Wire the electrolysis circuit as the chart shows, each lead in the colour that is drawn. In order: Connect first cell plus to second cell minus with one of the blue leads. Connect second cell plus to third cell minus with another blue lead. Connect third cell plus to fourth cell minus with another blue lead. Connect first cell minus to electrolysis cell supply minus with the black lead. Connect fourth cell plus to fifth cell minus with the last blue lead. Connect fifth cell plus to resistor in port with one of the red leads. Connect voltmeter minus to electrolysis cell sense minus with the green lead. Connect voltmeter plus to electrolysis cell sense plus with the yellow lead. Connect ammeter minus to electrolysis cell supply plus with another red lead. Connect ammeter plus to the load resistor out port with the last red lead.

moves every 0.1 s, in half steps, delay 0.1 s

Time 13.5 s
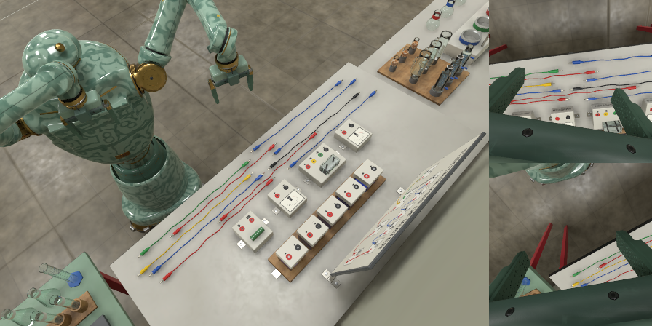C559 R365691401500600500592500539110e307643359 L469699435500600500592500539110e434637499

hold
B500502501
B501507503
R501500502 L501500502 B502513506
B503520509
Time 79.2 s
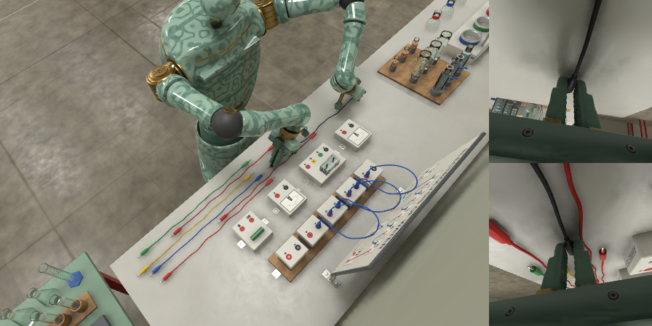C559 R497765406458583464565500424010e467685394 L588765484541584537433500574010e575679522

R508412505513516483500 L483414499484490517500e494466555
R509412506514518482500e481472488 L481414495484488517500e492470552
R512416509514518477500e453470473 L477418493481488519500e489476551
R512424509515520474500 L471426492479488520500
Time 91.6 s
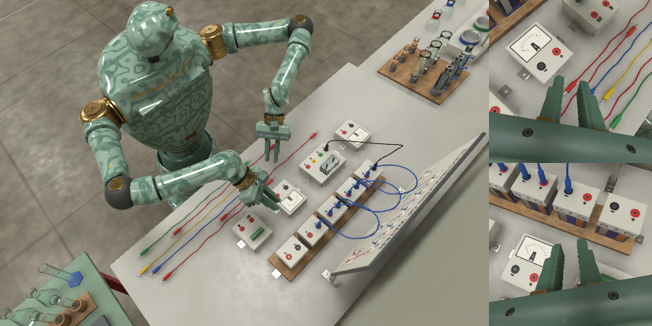C559 R497735348560576474477485404018e395687343 L497738391488578438403506525018e527685493

R412520472493482535500 L486514500528510485500
R415518473493482535500 L486514500528510485500
R416518474496482535500 L486512500528510485500
R419518475496482535500 L486512500529510482500
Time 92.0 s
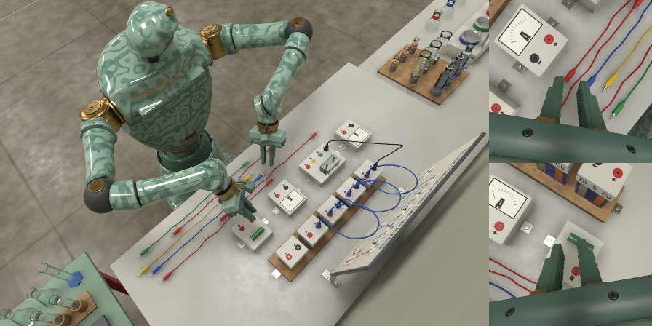C559 R478739342543587477495477403018e384682339 L493741390493590457407510534018e525679480

R420516474495482534500 L488512500529510482500e469462435
R420514474495482534500 L488510500528510485500
R421514476493482535500 L488508500528510485500
R421514476493482535500 L488510500528510485500
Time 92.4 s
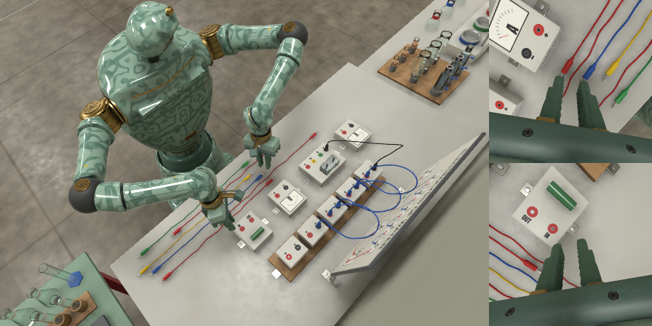C559 R461743336523595479514475404018e377678338 L490744390502597477411512544018e519671466

R420514474495482534500 L487510498527510483500
R420514474495482534500 L487508498527512483500
R420514474493482535500 L488506500528512485500
R419514472493482535500e486478504 L488508500528510485500
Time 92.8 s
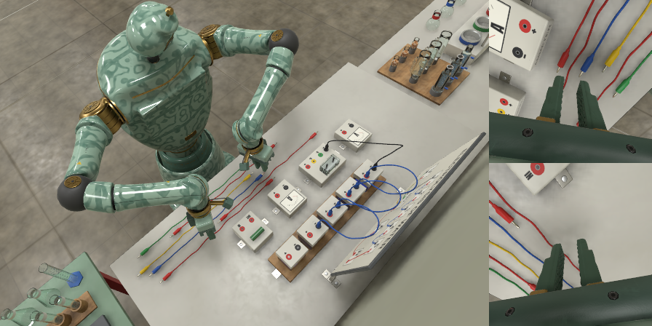C559 R444746331503597477534477409018e372674338 L487747390513599498417512554018e510668453

R418512471494482532500e483480503 L487510498527510483500
R417512472494482532500e483480503 L486510497527510483500
R417512472495482534500e484488501 L487510498527510486500
R418512471493482535500 L489510497525510487500
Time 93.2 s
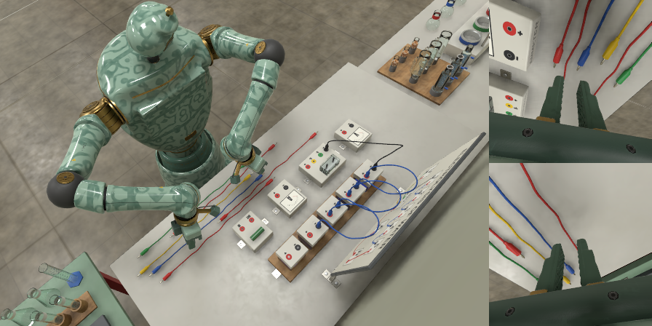C559 R426749325483594472551484415018e368670339 L484749389524595517423509563018e498667440

R418518471494484532500 L486514497527510486500
R423524470493484530500e475526490 L483520496526510484500e438532449
R432534474494486528500 L481532493524508485500e448548457
R442540479495488522500 L484536493519508488500e459554464
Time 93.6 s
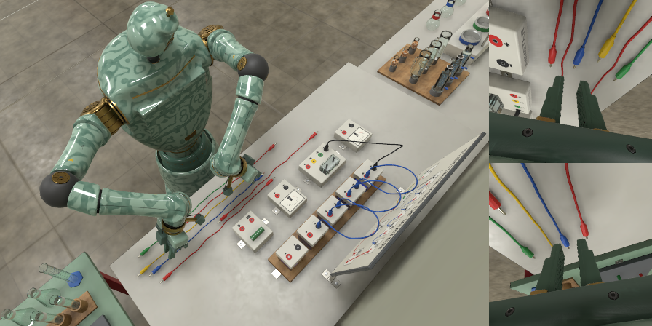C559 R409753318465587464564494424018e364671338 L481753389536587533429503570018e486671430

R467524488497494514500e495516496 L491524496510506494500
L497506499503502498500
R499498503500500500500 L499500503
hold
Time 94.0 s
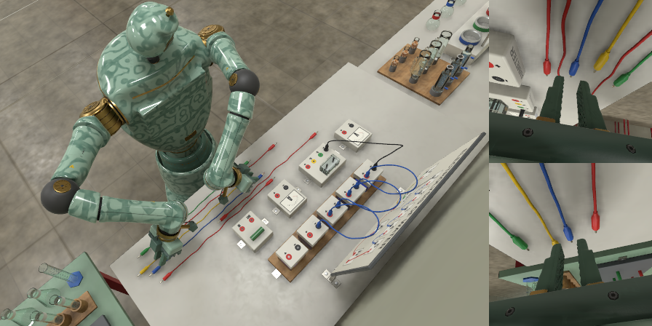C559 R401758315458582461569500427018e362675337 L479758387542582540432500573018e480678425

R497502499 L499502503
R489516493 L505518511e514514503
R480532487 L510534520e530528510
R480534487 L512536519e532534511
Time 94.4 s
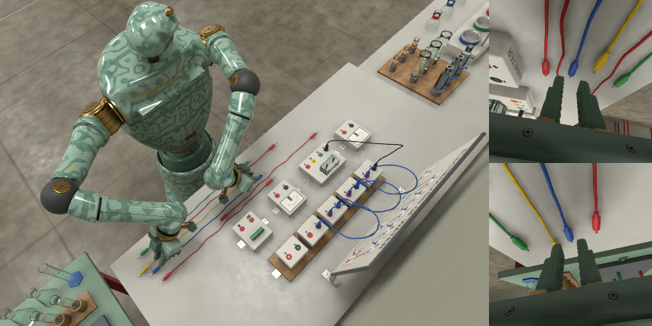C559 R400760315458582461569500427018e361676337 L479760389542582540431500573018e481679425

R483528487 L511530514e528532511
R486524490 L510524513
R490520492 L509520511
R494512494 L504512507
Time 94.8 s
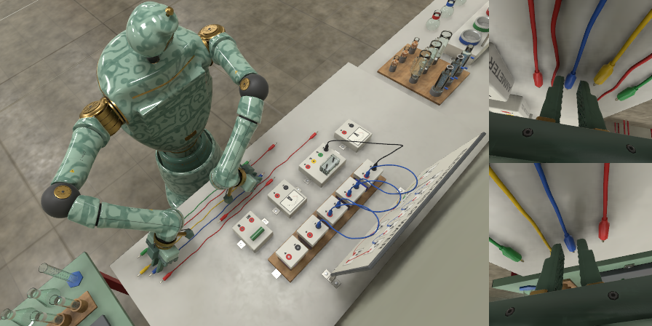C559 R396767312458582461569500427018e359680336 L482767392542582540431500573018e487686427

L502504503498500501500
hold
hold
R501500502 L502502503
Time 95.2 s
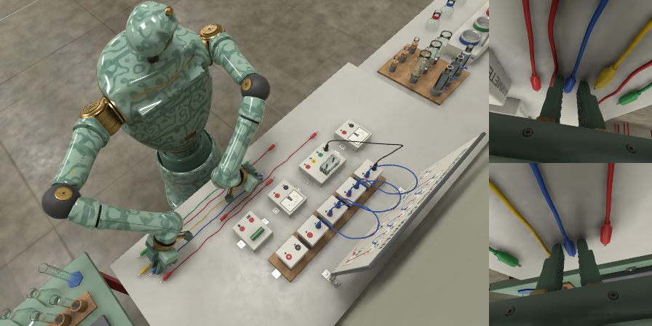C559 R395768311458582461569500427018e359681336 L483768393541582539431500573018e488687428

R501502502500500500482 L503502505500500500482
hold
hold
hold
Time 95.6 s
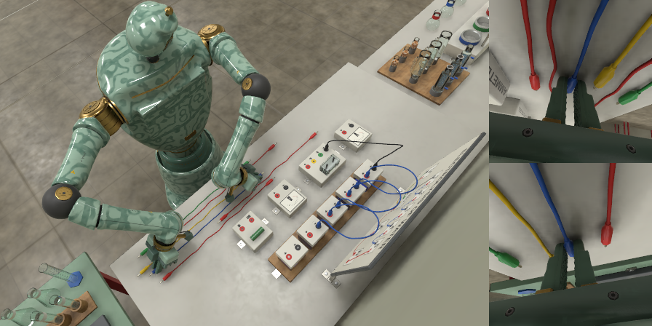C559 R395769311458582461569500427010e359681336 L483768393541582539431500573010e488686428

R500494500 L503496501
R502466503506502494500 L501470502493494504500
R503434508510506486500e448482507 L497436502487488510500
R503416512513508483500e440482509 L495416503483486515500
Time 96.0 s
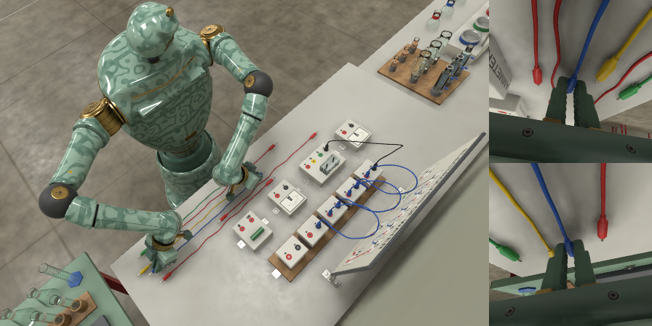C559 R396764311461584464568500427010e358680336 L483764393538585537429501571010e490685429

R505414511516510483500 L494414501483486515500
R510416513517510482500 L496418500482484516500
R512418519518510480500 L495420503478482518500
R515426524517510475500 L494428506476482517500
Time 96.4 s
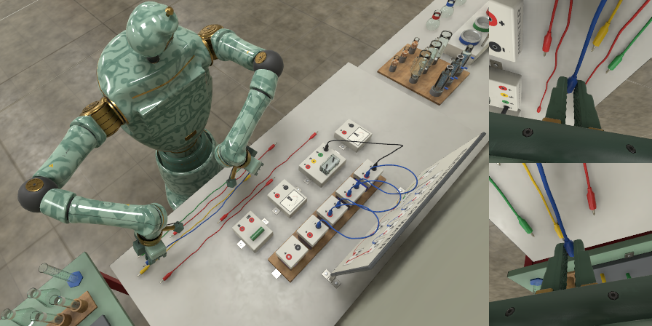C559 R398746314471593476562500422010e346675339 L482746393524593528421501562010e499673438

R519434526517512475500 L494438506474480516500
R520442528517512475500 L496444505474480516500
R522446529516512473500 L498446504473480514500
R527450528516512473500 L500452500472480515500
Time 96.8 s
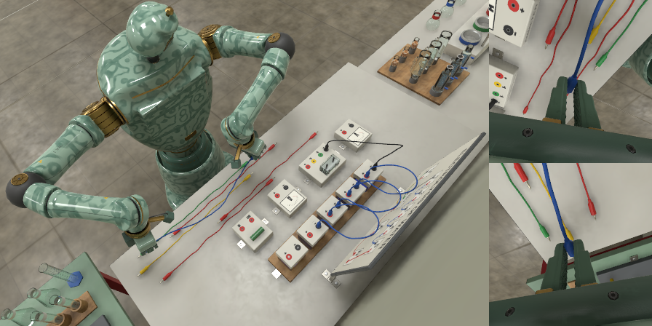C559 R402732319488599491555499417010e339673341 L482732394509599512413502549010e508668450

R534454524516512473500 L502456496471482513500
R545460519516512473500 L509464488472482512500
R554466516515512472500 L512468478471480511500
R562474513513512471500 L517474471470480509500
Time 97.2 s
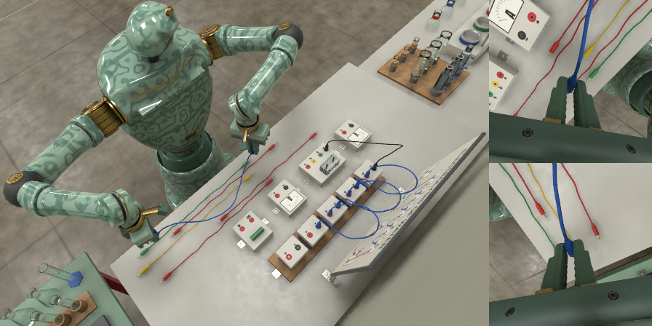C559 R411722324508600503547499412010e336673342 L483723392499600491406503535010e515669461

R568478512513512471500 L521478466469482507500
R576484509513512471500 L527484460469482507500
R584488507513512471500 L528490454469480507500
R591492503512512469500 L532494449468480506500
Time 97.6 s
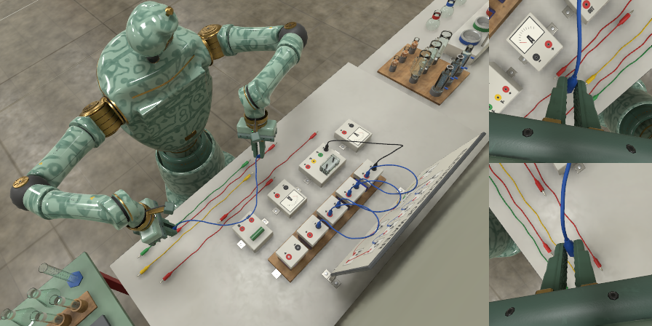C559 R426718326529595510538499407010e340675340 L488718384497595469402503520010e519673466

R596496499509512469500 L536496445467480504500
R600500499509512469500 L539498441469480503500
R605502499509512469500e548518489 L541500437469482503500
R610504495510512470500 L543502433468482501500
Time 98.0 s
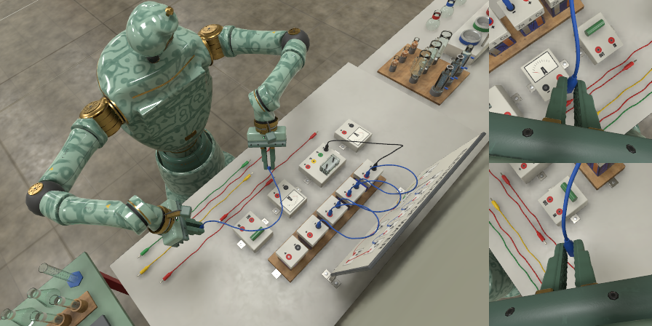C559 R448718326550585514529499404010e349679337 L497718372500585448400502504010e521680468

R613506493508512471500 L545504432468480501500
R615508492506512472500 L546506429471482502500
R612512492504510476500 L546508429475484501500
R612516492503510479500 L546512429478486499500
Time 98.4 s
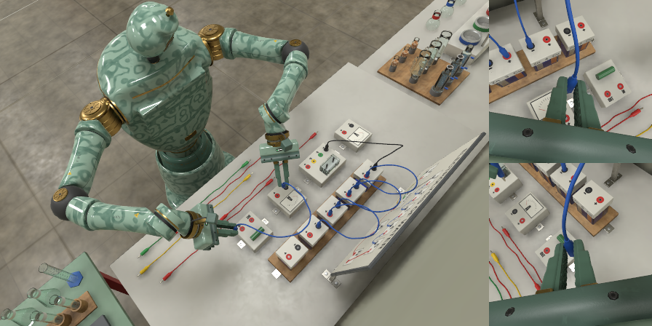C559 R472719324567573514520500402010e363684336 L507719357507573432401500489010e521688465

R611518490502510480500 L546514429480488498500
R610520488501508483500 L545516428483488499500
R609522489499506484500 L543516429485488498500
R600528487499506487500 L540522435486490497500
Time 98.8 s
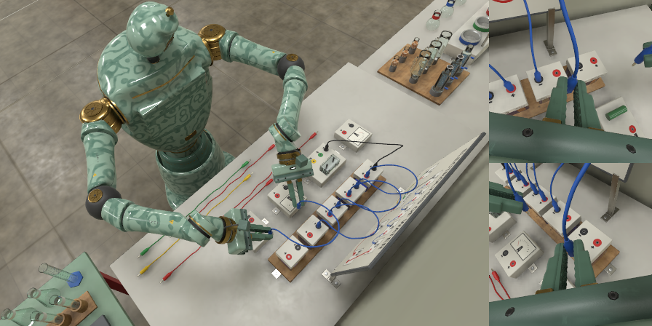C559 R496723322577563512515501401010e383691338 L518723341514563424402498480010e517695456

R586534487500506488500 L537528442487492498500
R558542488499506491500 L528536457492494498500
R531548490 L516544476496498498500
R512532493 L505530490
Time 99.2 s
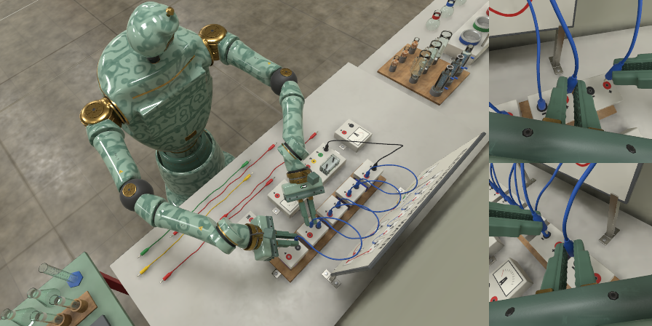C559 R512731319582557509511500401010e401698347 L525731331519558420403497475010e510701447

hold
hold
hold
hold
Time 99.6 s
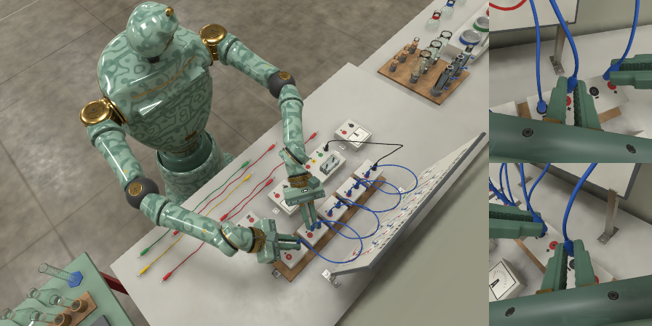C559 R513734319582557509511499401010e404700349 L526733330519557420403497475010e509703446

hold
R496518505 L494516506
R494534509 L491534508
R497532507 L495534503
R502520503 L498520497
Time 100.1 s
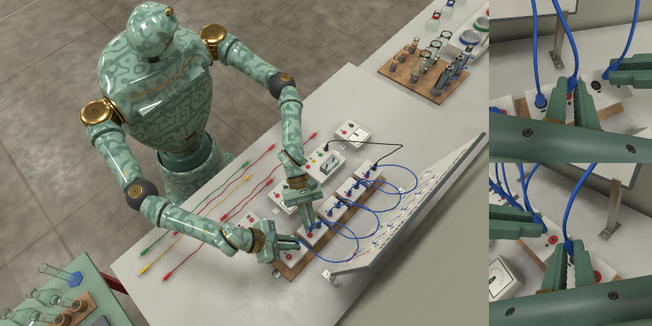C559 R512739320582557509511499401010e403702348 L525738331519557420403498475010e509705447

R503514505 L497512495
R502514503 L498512497
R501516502 L499516498
R501518502 L499518503
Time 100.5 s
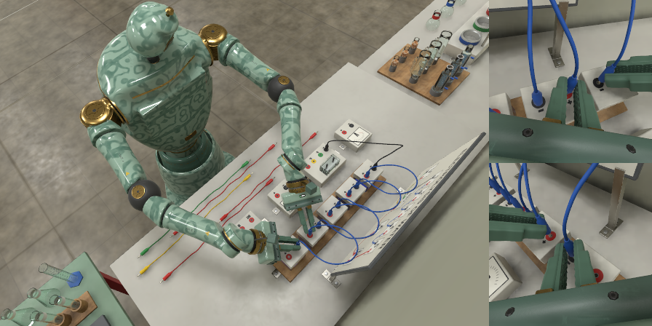C559 R513743320582557509511499401010e404704349 L525742330519557420403498475010e508708446

R498514501 L498514501
L498510501501500502500
hold
hold
R498516501500500504500 L498512501504500502500
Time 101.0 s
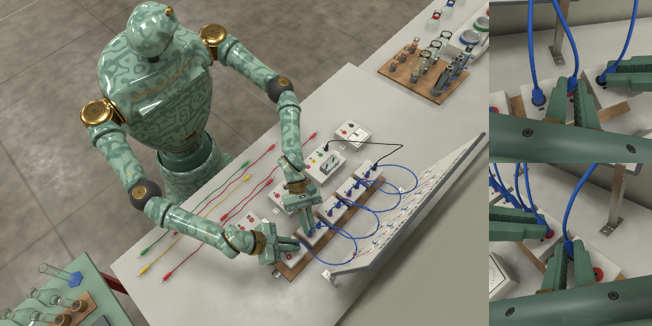C559 R513744320582557509511499401010e405706350 L525744330520557420403497474010e508709446

R498526501501500506500 L498524501
R498532501501500506500 L498530501507500503500
R498536501503500508500 L498534501
R498530501 L498528501508500505500
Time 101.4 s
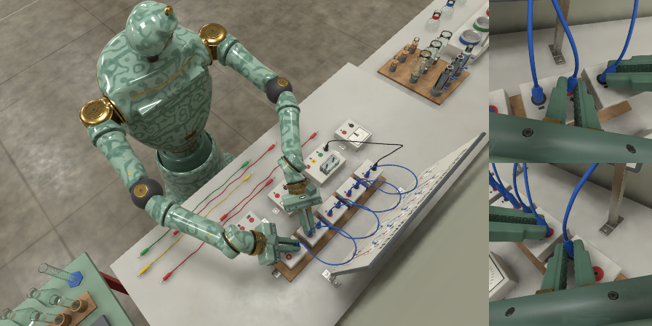C559 R513746320582557508511499401010e406707351 L525745330520557420403497474011e507710445

R498530501501498509500
hold
hold
R498512501501500506500 L498512501506502501500
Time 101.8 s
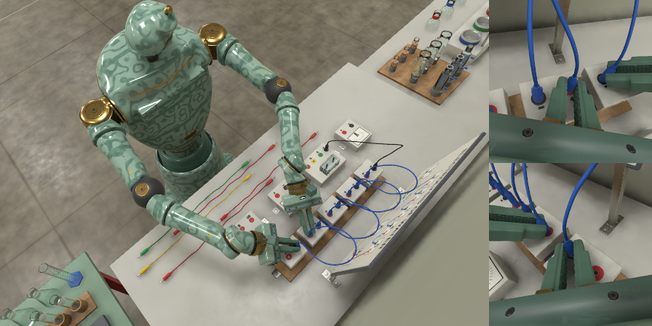C559 R513746320582557508511499401010e407707351 L525745330520557420403497474010e506710445

R499500503501500502500 L498498501502500499500
R499496503 L498496501500500500500
hold
hold
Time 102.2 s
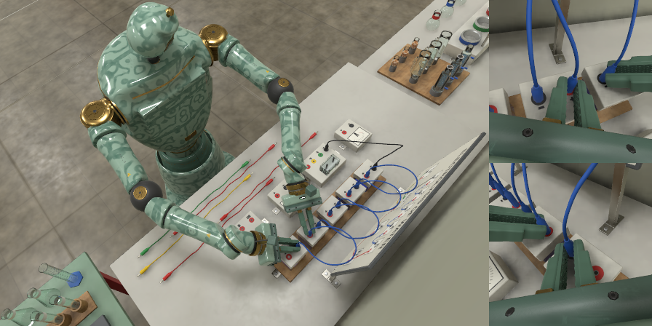C559 R513746320582557508511499401010e405707350 L525745330520557420403497474010e508710446

hold
hold
L497494502
L496492500
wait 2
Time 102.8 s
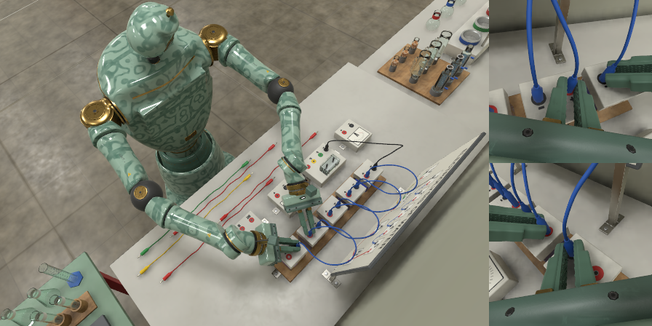C559 R513746320581558509511500401010e405706350 L525745330520558421403497474010e507709446

hold
L497494502
R499498503499500498510 L497496502497502499510
R499498503499500498508 L497496502497500499508
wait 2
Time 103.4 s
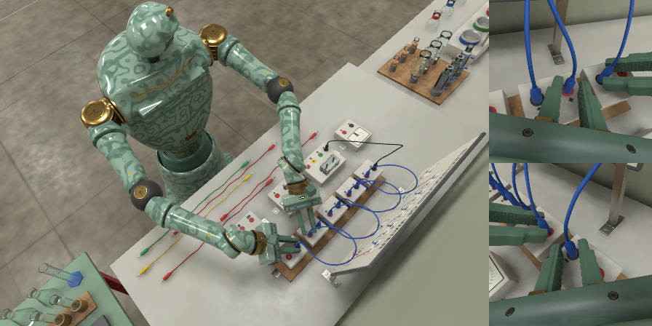C559 R513745320582557508511499401019e405706350 L524744330520557420403497475020e507709446

R494498499 L499498503
R483476499 L496478517
R468454498 L493458530502502499500
R457450503499496506500 L490454544506504499500
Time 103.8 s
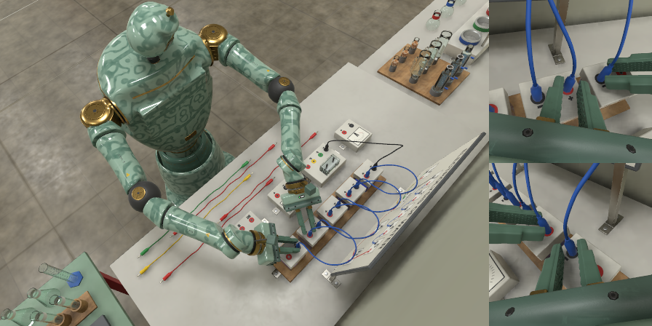C559 R512744320582557508511499401018e403705348 L524743331520557420403497474018e509709447

R448460507496494512500 L484464550512506497500
R445482513491492520500 L482484554522510494500
R441504518488492526500 L478504556530516491500
R440514521486490530500 L478514556532518492500
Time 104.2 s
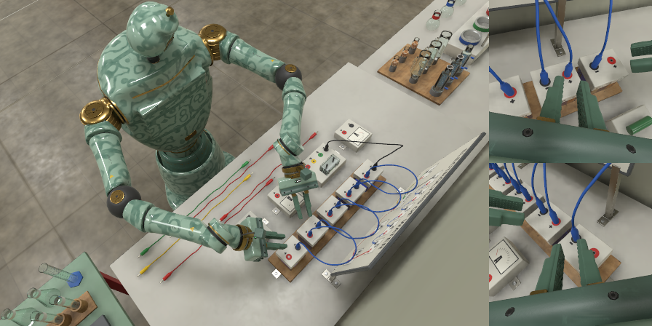C559 R501736321576564509514497401018e392698342 L521735341518563424402502479018e515702454

R440516521486490530500 L479518558534516491500
R438516522487490532500 L478518556534516491500
R438514522487488532500 L478516556534518491500
R440514521487488532500e484456501 L479514558534518491500
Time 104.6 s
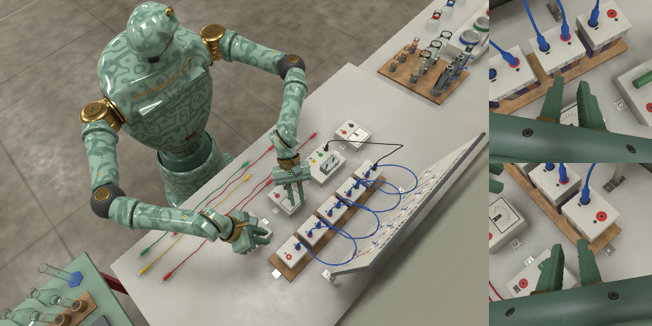C559 R488739325560580506522490403018e385690339 L516738352514578439401513493018e518695458

R438514522487490532500 L479514558534518491500
R437512520487490532500 L479514558534516491500
R437514520486490530500 L480514559534516491500
R437512520486490530500 L480512559534518491500
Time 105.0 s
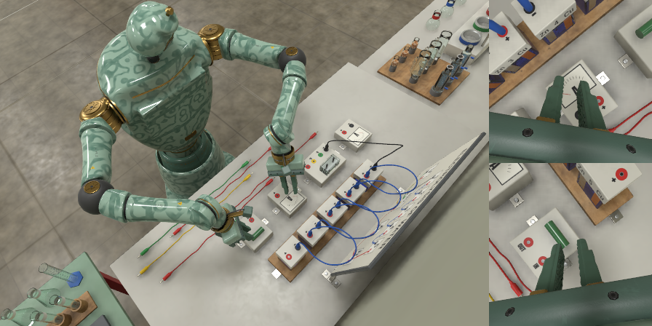C559 R475742329540591501532487406018e382682339 L512741364513590458402519510018e518689458

R438510522487490532500 L480512559534518491500
R437510520487490532500 L477512559534516491500
R437512520488490531500 L480512559534516491500
R434512519488490531500 L479510560534516491500
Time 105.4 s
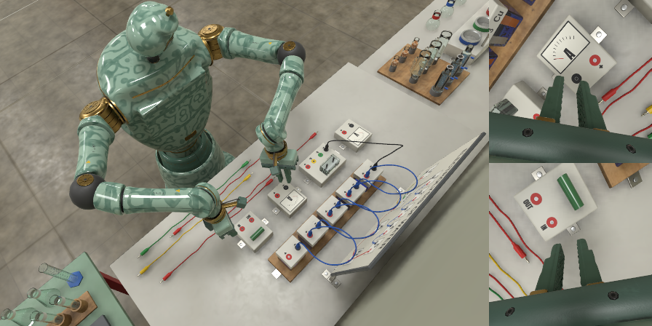C559 R461745334520598494542486410018e380675340 L507744377516596478406522528018e517682458

R435510521486490530500 L480510562534516491500
R435510521486488530500 L480510562532518492500
R433510520487490532500 L480510562531518490500
R433510520487490532500 L481510561533516489500
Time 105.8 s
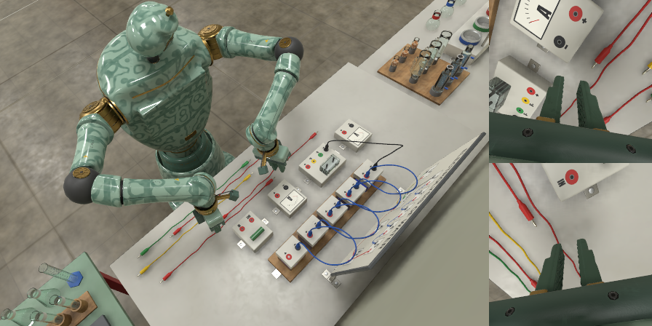C559 R447747338499599485552488415018e380669341 L502747389521598500413519545018e515677456

R433510520486490530500 L479510560534516491500
R431512522486490530500 L480510562532516492500
R429512523487490532500 L479512565531516490500
R429518523487490532500 L477516566531516490500
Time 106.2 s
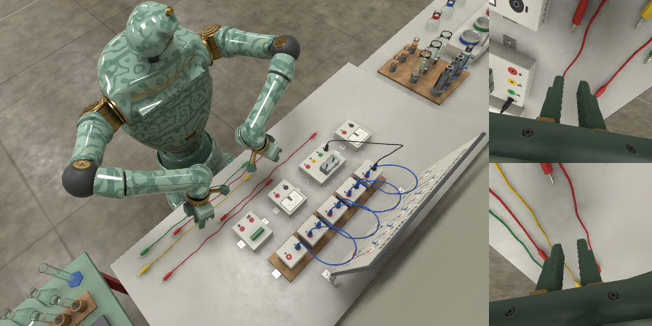C559 R432750342479594474561492421018e381664343 L498749403529594519421512560018e512673453

R429524523487490529500e519504505 L476524567531516490500
R433532520490492525500e515526493 L478532563530514491500
R443536519492494521500e513540490 L480536555524512492500
R467526511494498513500e509530492 L488524531512506497500
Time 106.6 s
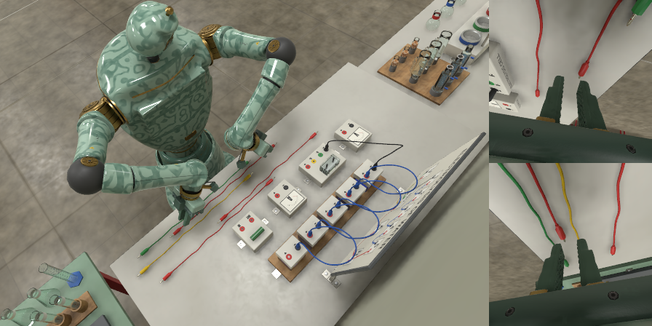C559 R417755347462585463567498426018e384665344 L493755417540585535430503571018e508672448

R489508505 L496506509
hold
hold
hold
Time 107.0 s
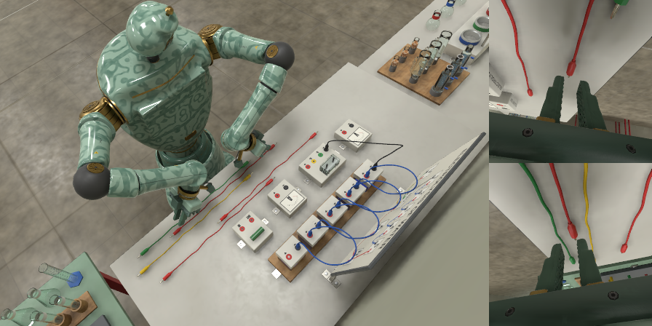C559 R413758348458582461568500427018e385669343 L491758421542582539432500573018e507674447

hold
L501500502
L500502500
L500502500
hold
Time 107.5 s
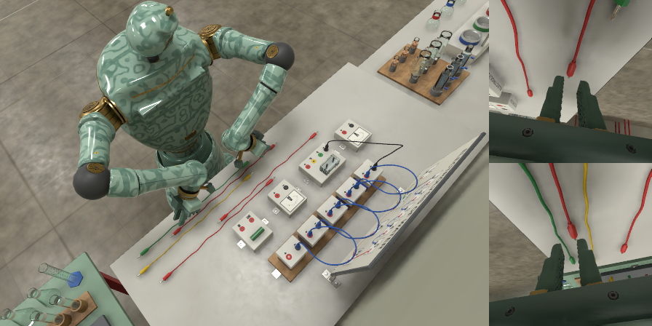C559 R413758348458582461568500427018e386669343 L492758421542582539432500573018e508674447

hold
R493518493500498500500 L509516511
R487536482502496499500 L517532520502498499500
R487536480e484530486 L517536520
R488528484499498498500e482534486 L514528515
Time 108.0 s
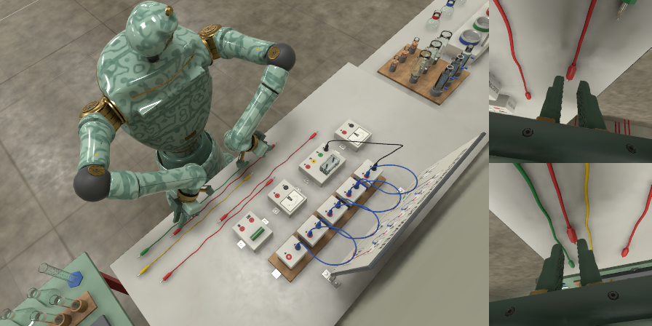C559 R412762346458582461569501428018e385671342 L494762423542582540431500573018e509676448

R489524490e489528490 L510524513
R490520492e491516494 L508520509
R494512494 L506512506
R497502499
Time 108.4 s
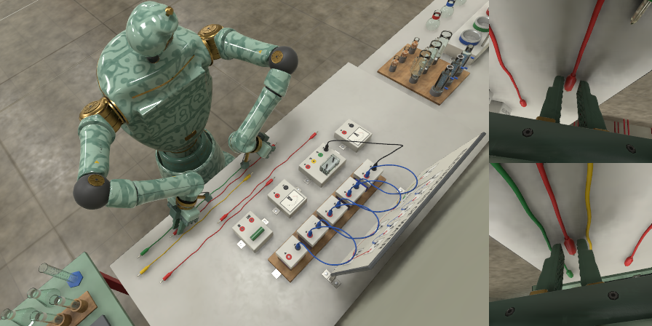C559 R409768343459582460570500428018e382677340 L496768425542582540431500572018e511680449

hold
hold
R500500500
R500502500500500500482 L501502502500500500482
hold
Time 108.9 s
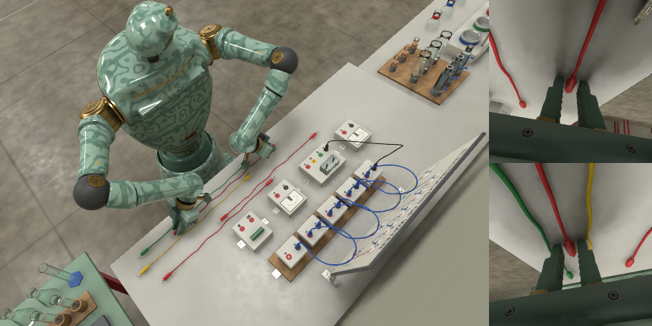C559 R409768343459582460570500428018e382677340 L496768425542582540431500572018e511680449

hold
hold
R502496499502500499500 L500496500499500503500
R507468500506504494500 L496470498494498506500
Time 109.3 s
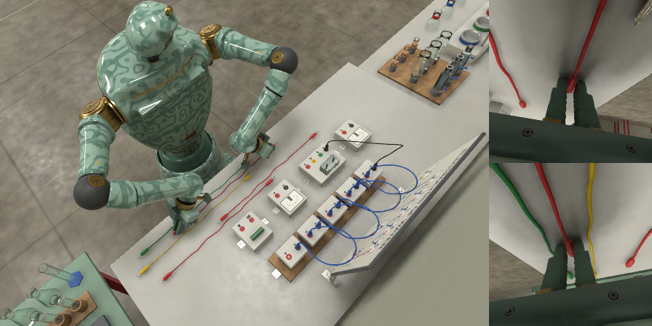C559 R409768343459582460570500428010e382677340 L496768425542582540431500572010e511680449

R510436501510508486500 L492438495489494512500
R511418503514510484500 L489418493485492514500
R513414502516510483500 L488416491483492515500
R517414501516512481500 L487418487483492518500
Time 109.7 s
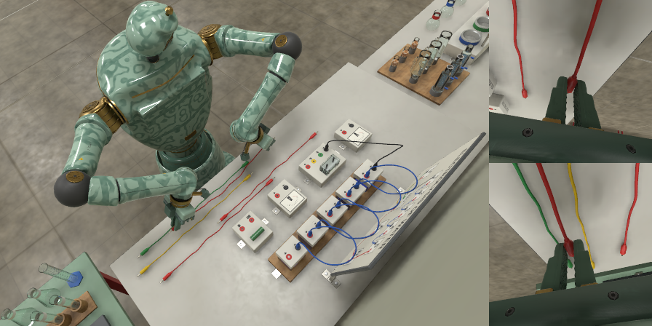C559 R412755343465589470565500424010e373671339 L495755424533588533428500569010e514673456

R522418501517514478500 L484420482479492520500
R525424499517514475500 L477426479477490519500
R529432498516514473500 L475436475475488520500
R532440499516516473500 L474442474475488520500
